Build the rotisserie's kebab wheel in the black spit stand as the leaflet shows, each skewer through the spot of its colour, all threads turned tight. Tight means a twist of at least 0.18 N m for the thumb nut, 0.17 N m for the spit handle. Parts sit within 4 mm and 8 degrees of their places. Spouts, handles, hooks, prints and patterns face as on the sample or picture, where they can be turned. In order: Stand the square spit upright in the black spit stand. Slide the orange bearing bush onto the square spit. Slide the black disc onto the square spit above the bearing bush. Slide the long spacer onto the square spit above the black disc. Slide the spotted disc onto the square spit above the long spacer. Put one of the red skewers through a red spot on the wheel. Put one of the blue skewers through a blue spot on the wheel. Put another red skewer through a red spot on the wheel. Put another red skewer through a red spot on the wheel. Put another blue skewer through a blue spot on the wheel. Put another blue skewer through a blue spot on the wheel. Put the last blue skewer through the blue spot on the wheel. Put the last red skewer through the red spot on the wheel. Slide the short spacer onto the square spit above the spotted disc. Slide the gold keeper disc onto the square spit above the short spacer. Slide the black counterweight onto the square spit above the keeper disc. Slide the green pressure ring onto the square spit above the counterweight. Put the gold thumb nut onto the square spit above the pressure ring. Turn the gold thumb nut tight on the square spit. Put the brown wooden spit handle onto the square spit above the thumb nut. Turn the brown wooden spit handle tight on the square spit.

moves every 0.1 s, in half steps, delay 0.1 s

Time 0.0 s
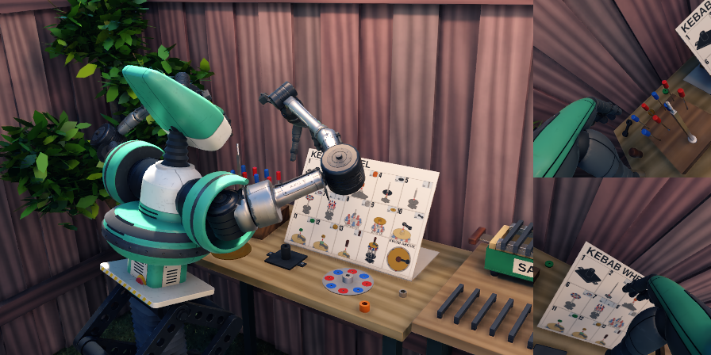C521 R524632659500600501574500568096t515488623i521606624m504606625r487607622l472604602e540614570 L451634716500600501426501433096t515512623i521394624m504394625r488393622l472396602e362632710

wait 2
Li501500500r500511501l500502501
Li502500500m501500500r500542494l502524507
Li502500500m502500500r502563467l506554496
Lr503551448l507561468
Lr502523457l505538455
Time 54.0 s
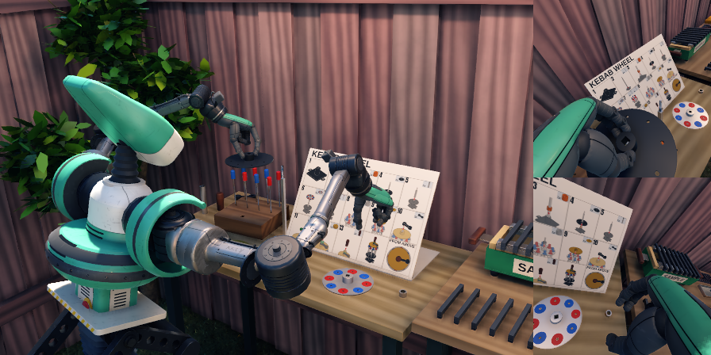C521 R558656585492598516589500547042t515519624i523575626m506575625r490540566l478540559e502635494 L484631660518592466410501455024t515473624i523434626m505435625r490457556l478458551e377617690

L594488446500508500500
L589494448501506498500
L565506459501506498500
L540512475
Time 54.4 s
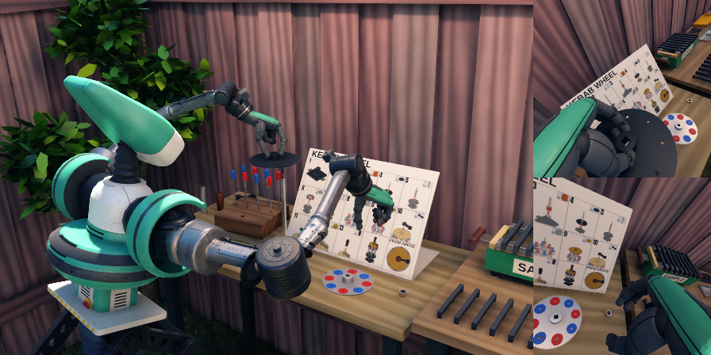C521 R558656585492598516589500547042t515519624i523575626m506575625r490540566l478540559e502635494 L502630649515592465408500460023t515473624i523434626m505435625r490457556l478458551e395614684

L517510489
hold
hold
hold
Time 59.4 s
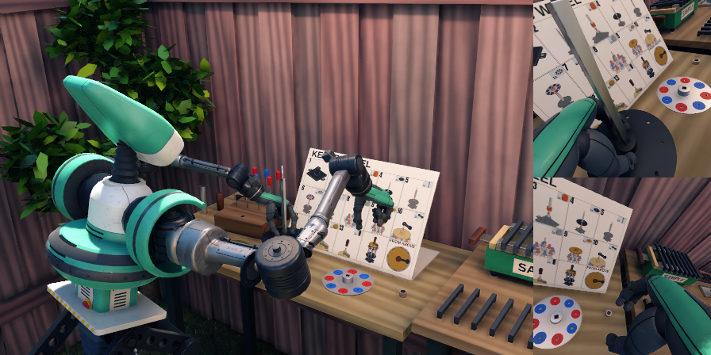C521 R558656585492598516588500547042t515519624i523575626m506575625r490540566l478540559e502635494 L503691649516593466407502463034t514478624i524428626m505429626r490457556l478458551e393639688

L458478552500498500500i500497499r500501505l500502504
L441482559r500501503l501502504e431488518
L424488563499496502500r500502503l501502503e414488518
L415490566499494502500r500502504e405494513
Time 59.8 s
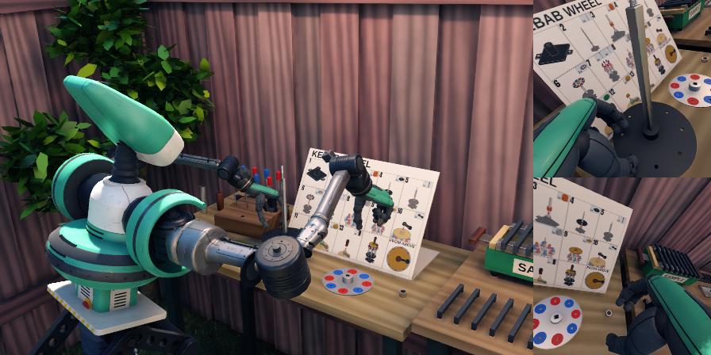C521 R558656585492598516588500547042t515519624i523575626m506575625r490540566l478540559e502635494 L492687661517592466408502462041t515481624i524425625m506425626r490460562l479462556e380637692

L409492568500494500500m500501500l500500502e399498506
L409490568500494500500
L409492568499494502500r500499501
L412492571499494502500l500499501
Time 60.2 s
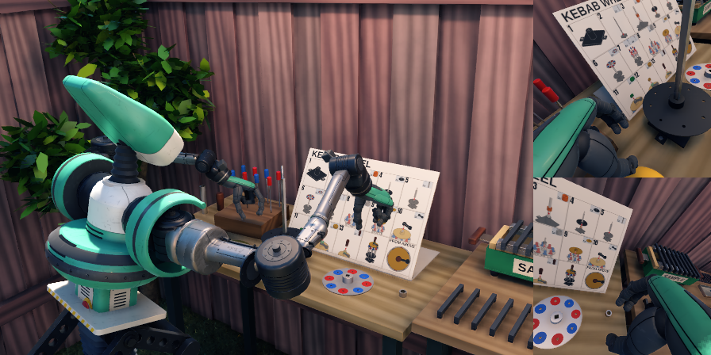C521 R558656585492598516588500547042t515519624i523575626m506575625r490540566l478540559e502635494 L474686675518592467410502457041t515481624i524425625m506426626r490461565l479462558e358637692

L417494577501494503500r500499501
L421494581501494503500
L427494583499494502500
L430496587499494502500
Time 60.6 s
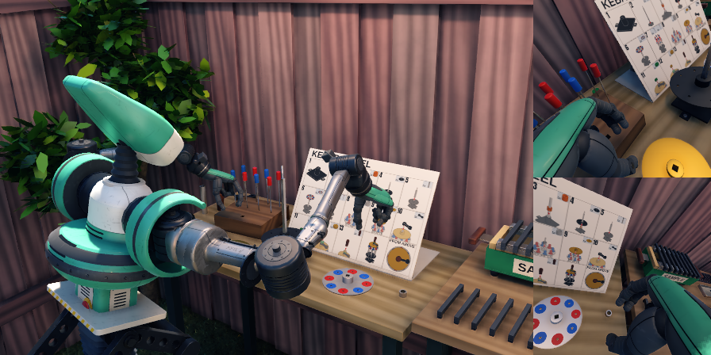C521 R558656585492598516588500547042t515519624i523575626m506575625r490540566l478540559e502635494 L457684692519593468412502453041t515481624i524425625m506426626r490460566l479461559e342638688

L436496593500494500500
L442496595500494500500
L445498597500494500500
L449500598499494502500
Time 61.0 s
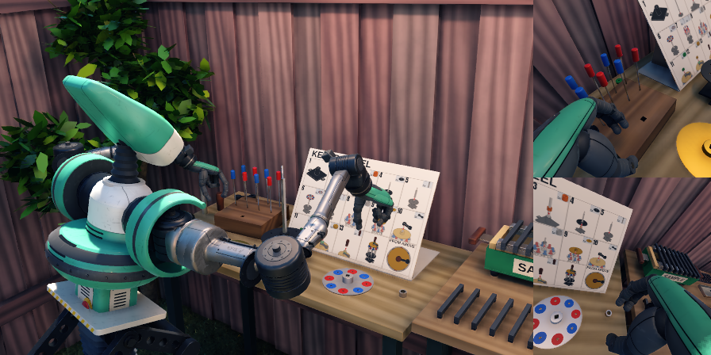C521 R558656585492598516588500547042t515519624i523575626m506575625r490540566l478540559e502635494 L445684711521593468414502449041t515481624i524425625m506426626r490460566l479461559e335638685

L452500602499492502500e500496500
L454498602500494500500e510492506
L457498601502494501500
L459502594502494501500
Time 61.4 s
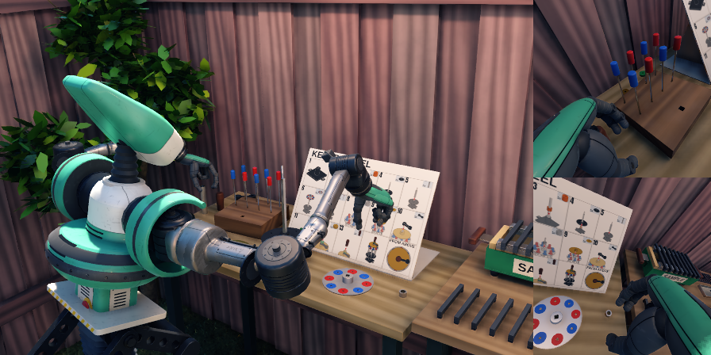C521 R558656585492598516589500547042t515519624i523575626m506575625r490540566l478540559e502635494 L435684733522593469416501445041t515481624i524425625m506426626r490460566l479461559e337637686

L470512568
L480520540500496500500
L494514517
L498506506
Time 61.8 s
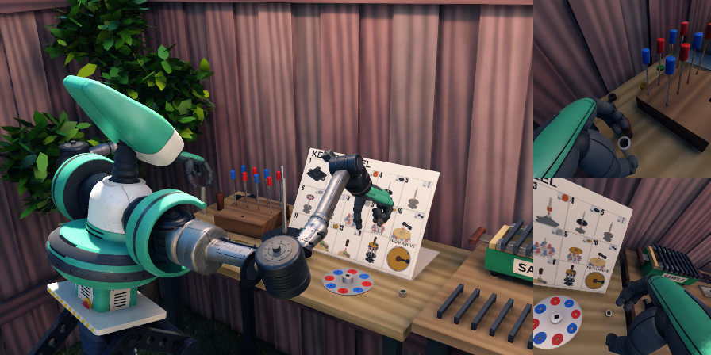C521 R558656585492598516588500547042t515519624i523575626m506575625r490540566l478540559e502635494 L431687743522592469418501443041t515481624i524425625m506426626r490460566l479461559e339638687

L500500500
hold
L500500500t500497500i500502500m500504500
L500514500t500495500i500505500m500506500
L500528500t500495500m500506500
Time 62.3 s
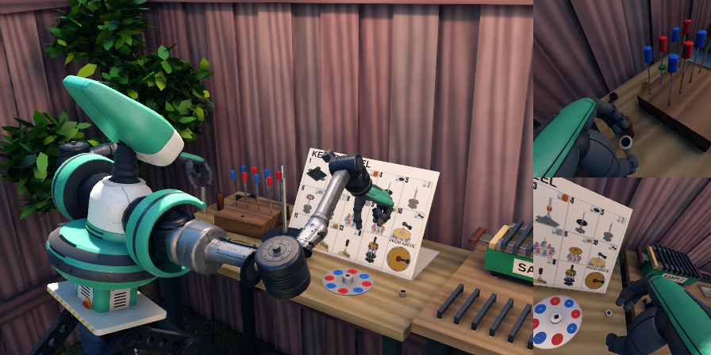C521 R558656585492598516588500547042t515519624i523575626m506575625r490540566l478540559e502635494 L431688743522593470418501443036t515479624i524427625m506429626r490460566l479461559e340639687

L500536500t500496500i500505500m500506500
L500530500t500496500i500505500m500506500
L498518499t500496500i500505500m500506500
L500506500t500496500i500505500m500506500
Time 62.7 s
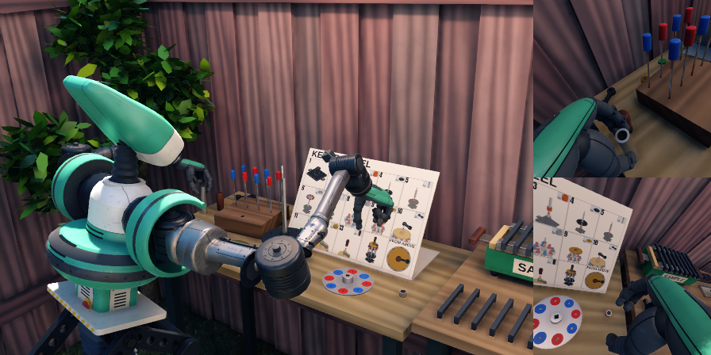C521 R558656585492598516588500547042t515519624i523575626m506575625r490540566l478540559e502635494 L431694743522593469418501443024t515474624i524434625m506437626r490460566l479461559e340640687

Lt500495500i500505500m500506499
Lt500495500i500505500m500506499
Lt499500500i500505500m500501499
Li500505500
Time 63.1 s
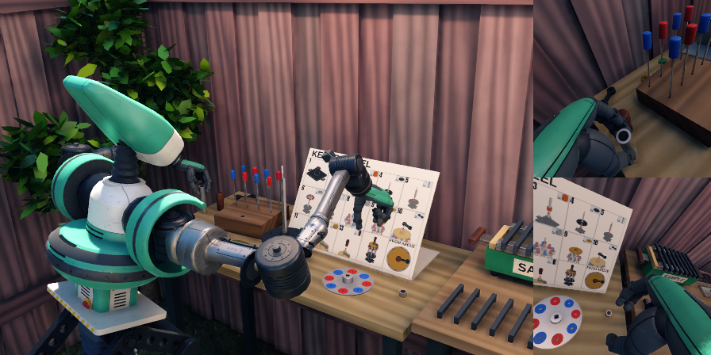C521 R558656585492598516588500547042t515519624i523575626m506575625r490540566l478540559e502635494 L431694743522593470418501443017t515472625i524439626m506440626r490460566l479461559e340640687

Lt500495499i500501500m500503499
Lt501488497i499502499m500505498r500500498l500500499
Lt502484496i499503498m500506498r500500497l501500497
Lt501487497i499505498m500507498
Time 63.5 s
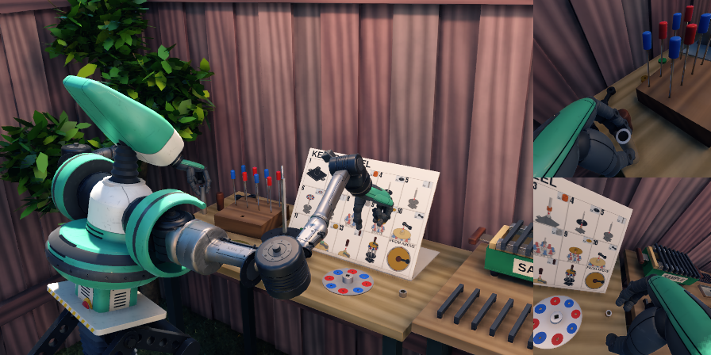C521 R558656585492598516588500547042t515519624i523575626m506575625r490540566l478540559e502635494 L431694743522593470418501443015t515470624i524440626m506441625r491460564l479461558e340640687

Li499506498m499507497r500500497l501499497
Lr499500497
Ll500500498
Lm500507497r500500497l500500498
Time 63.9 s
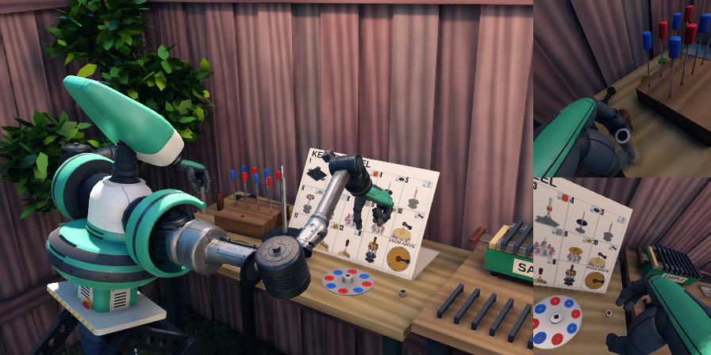C521 R558656585492598516588500547042t515519624i523575626m506575625r490540566l478540559e502635494 L431694743522593470418501443014t515470625i524440625m506441625r490460561l479460555e340640687

hold
L500496500r500499497l500499498
L505474493
L513450484
L531432458t501487496r500499498l500499499
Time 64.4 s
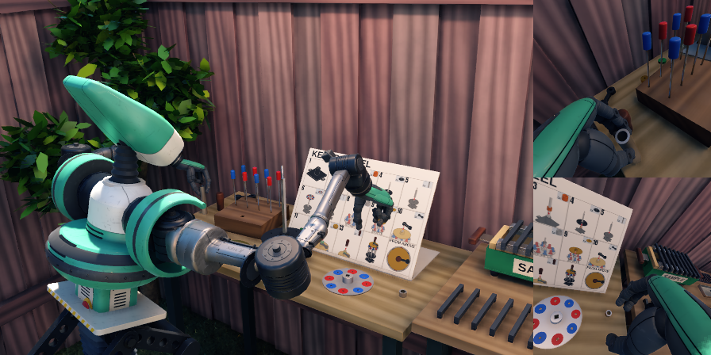C521 R558656585492598516588500547042t515519624i523575626m506575625r490540566l478540559e502635494 L432691742522593470418501443014t515470625i524440625m506441625r490459558l479459552e339639687

L549430435
L559428424t502485496i499506498m500508497r500499499l500499499
L560428422t502484495i499507498m500509496r499498499
L560430422e511480504
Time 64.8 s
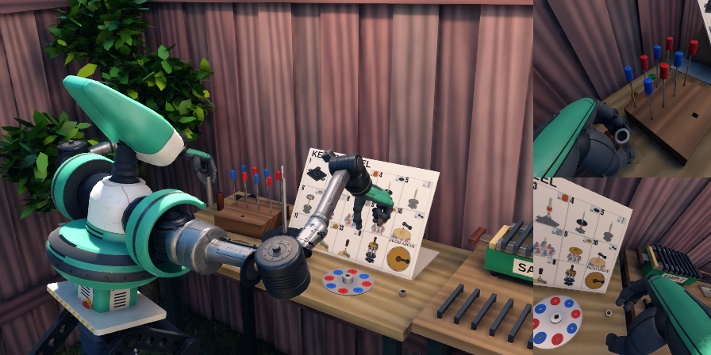C521 R558656585492598516589500547042t515519624i523575626m506575625r490540566l478540559e502635494 L442677729522593470418501443014t515469625i524440625m506441626r490458556l478458551e339636687

L560430422e521476508
L560430422m499510495
L560432422
L560430422
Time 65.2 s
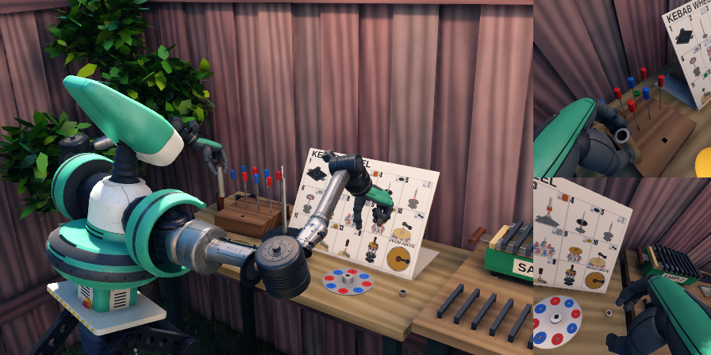C521 R558656585492598516588500547042t515519624i523575626m506575625r490540566l478540559e502635494 L454663713522593470418501443014t515469624i524440625m507441626r489457556l478458551e344632689

L558430422
L558430422
L560430422e553462508
L561430421e561456504
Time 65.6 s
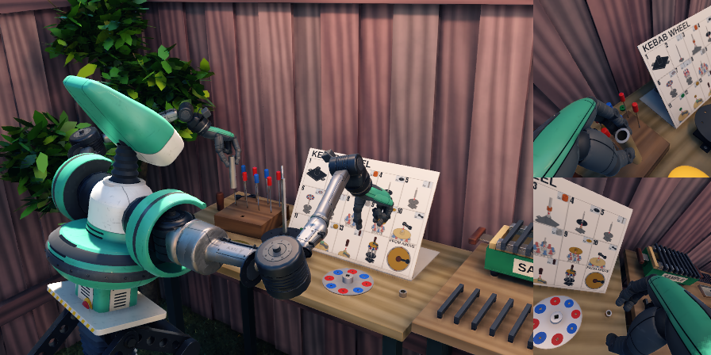C521 R558656585492598516588500547042t515519624i523575626m506575625r490540566l478540559e502635494 L466649697522593470418501443014t516469624i524440625m506441626r489457556l478458551e355626691

L560430422e565456499
L560432422e568458496
L560432422e568454490
L558428422
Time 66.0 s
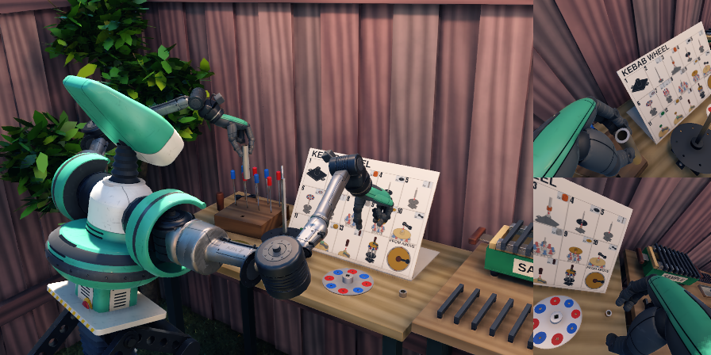C521 R558656585492598516589500547042t515519624i523575626m506575625r490540566l478540559e502634494 L479635681522593470418501443014t516469624i524440625m506441626r489457556l478458551e369616690

L558434422
L561432421
L561438419
L563446415e577454457
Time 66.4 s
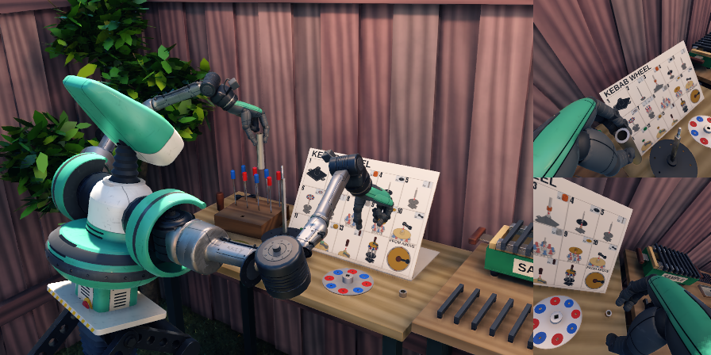C521 R558656585492598516589500547042t515519624i523575626m506575625r490540566l478540559e502635494 L491621665522593470418501443014t516469624i524440625m506441626r489457556l478458551e385607684

L560458416e572458453
L549476435e553472463
L532492457
L514500480
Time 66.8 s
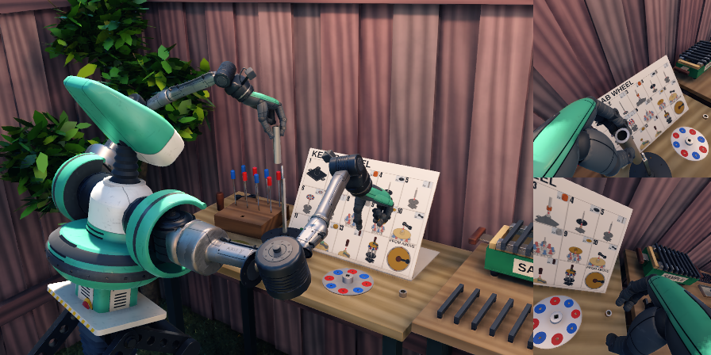C521 R558656585492598516588500547042t515519624i523575626m506575625r490540566l478540559e502635494 L503614650522593470418501443014t516469624i524440625m506441626r489457556l478458551e397601676

hold
hold
hold
hold
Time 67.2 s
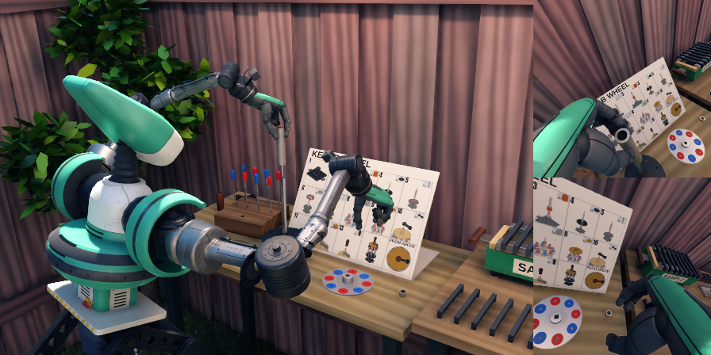C521 R558656585492598516588500547042t515519624i523575626m506575625r490540566l478540559e502635494 L504614648522593470418501443014t516469624i524440625m506441626r489457556l478458551e397601676

L500500500506500500500
L499508502513500501500
L500526500
L498542499
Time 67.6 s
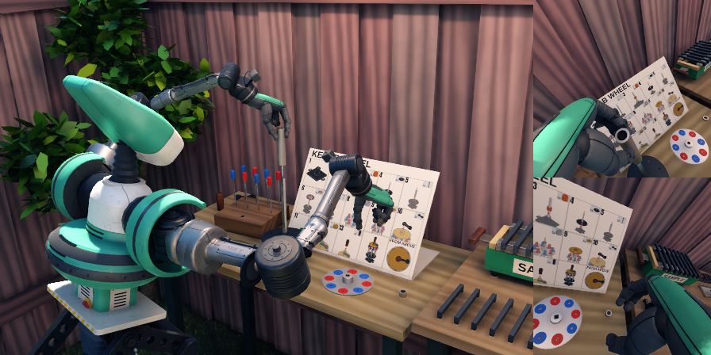C521 R558656585492598516588500547042t515519624i523575626m506575625r490540566l478540559e502635494 L504616648522594475418504443014t516469624i524440625m506441626r489457556l478458551e398601676

L500548500
L499540502
L499528502
L498516499
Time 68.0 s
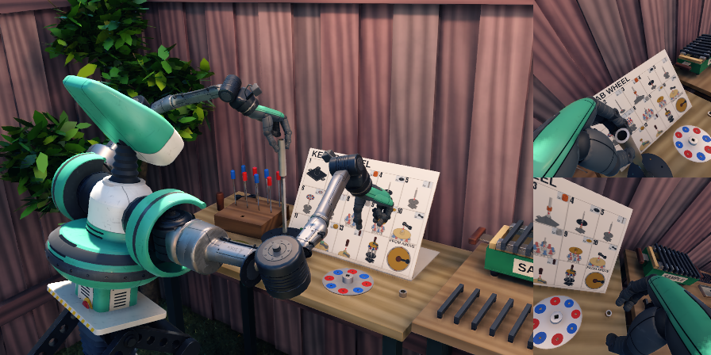C521 R558656585492598516588500547042t515519624i523575626m506575625r490540566l478540559e502635494 L504625649522594475418504443014t516469624i524440625m506441626r489457556l478458551e397604679

L499506497
hold
hold
L498522499e495500502
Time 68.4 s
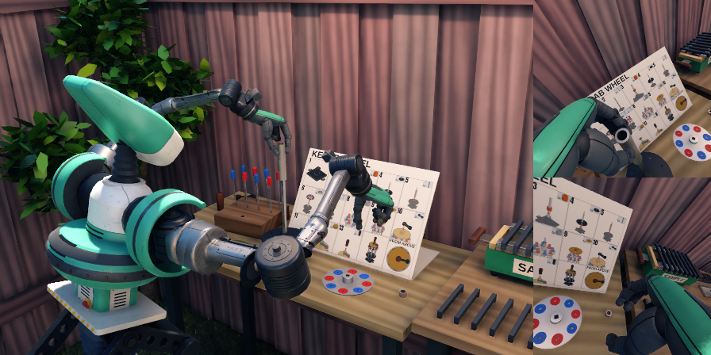C521 R558656585492598516588500547042t515519624i523575626m506575625r490540566l478540559e502635494 L504627648522594475418504443014t516469624i524440625m506441626r489457556l478458551e397605679

L498550499t502485496i498508497m499511495
L499574502
L499586502
L500592500
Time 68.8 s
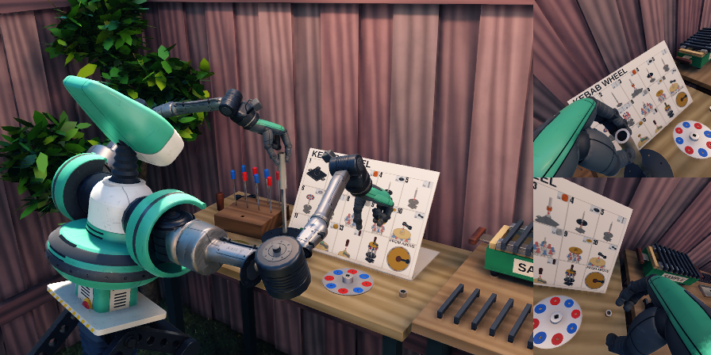C521 R558656585492598516588500547042t515519624i523575626m506575625r490540566l478540559e502635494 L504638649522594475418504443014t516470625i524441625m506442625r489457556l478458551e396609682

L498592499e499530513
Re501498498 L498592499e500528511
L498590499e503532510
L500576500e506528507
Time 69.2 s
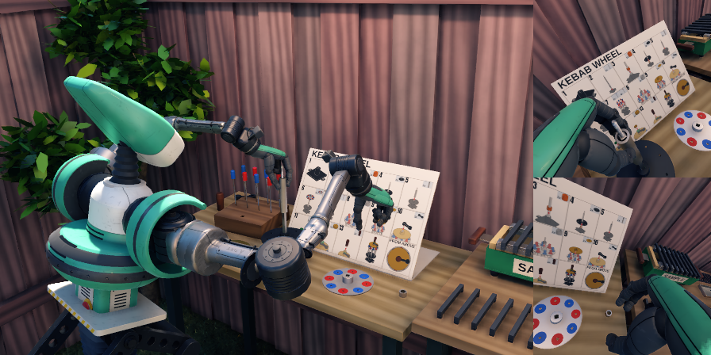C521 R558656585492598516588500547042t515519624i523575626m506575625r490540566l478540559e502634494 L504658648522594475418504443014t516470625i523441625m506442625r489457556l478458551e396616684

L498564499e504524506
L498542499
L500524500
L500508500
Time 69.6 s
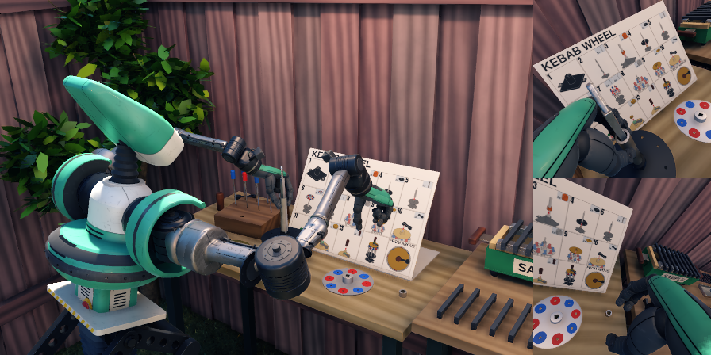C521 R558656585492598516588500547042t515519624i523575626m506575625r490540566l478540559e502635494 L504670648522594475418504443014t516470625i523441625m506442625r489457556l478458551e396620685

hold
Lt501483495i499507498m500509495
hold
hold
